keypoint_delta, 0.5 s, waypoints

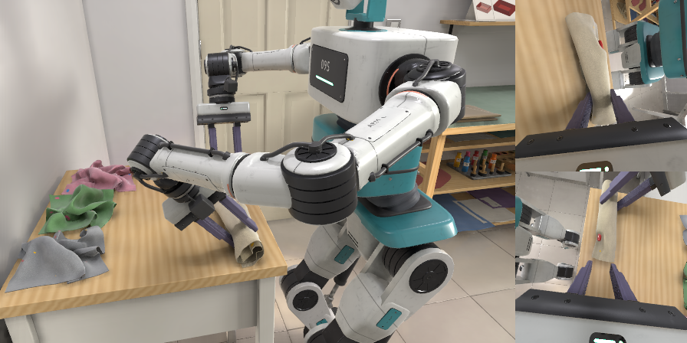R -73 385 853, 8 93 -36, -98 0 -22, 43. L -31 436 654, 55 77 30, 77 -62 17, 42. Base. Camera 1270, 0 41 91, 100 0 0

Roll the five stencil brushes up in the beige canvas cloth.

R500500500 L501500500492505499507493503 B500500500
